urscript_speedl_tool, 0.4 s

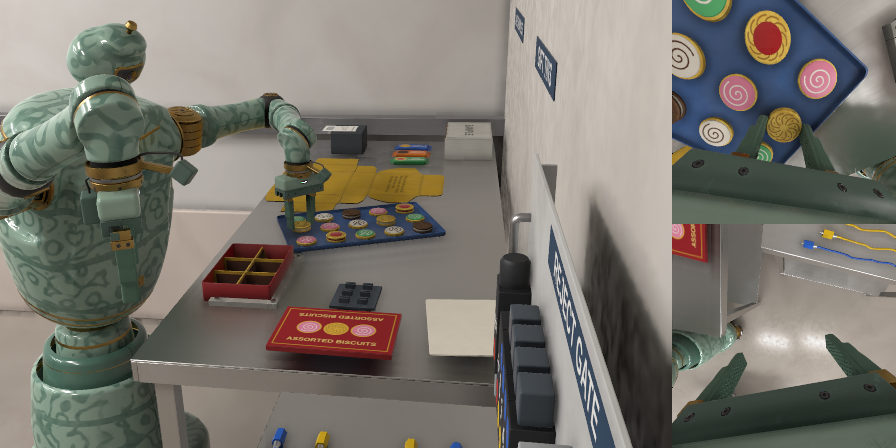R -277 383 862, 0 100 1, 26 1 -96, 110. L -105 619 1676, -1 100 -1, -82 -1 -57, 46. Base. Camera 651, -1 35 94, 100 3 0

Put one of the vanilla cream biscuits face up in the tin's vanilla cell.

speedl(in_tool([0.000, 0.000, 0.000, 0.00, 0.00, 0.00]), a=5) # right
rq_move(0) # right
speedl(in_tool([0.072, 0.077, -0.120, 0.01, 0.00, 0.00]), a=5) # left
rq_move(153) # left
set_base([0.000, 0.000, 0.000])
